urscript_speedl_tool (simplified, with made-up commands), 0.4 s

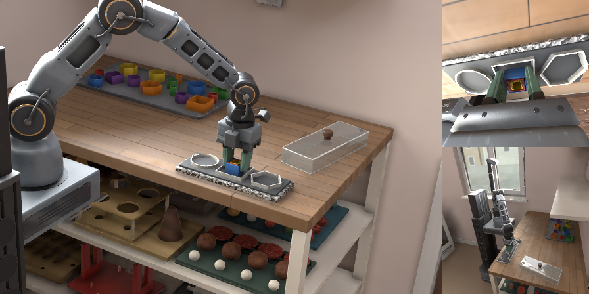R 93 782 1600, 0 100 0, 88 0 -48, 36. Base. Camera 827, 3 42 91, 100 -7 0

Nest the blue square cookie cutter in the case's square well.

speedl(in_tool([0.000, 0.000, -0.006, 0.00, 0.00, 0.00]), a=5)
rq_move(117)
set_base([0.000, 0.000, 0.000])
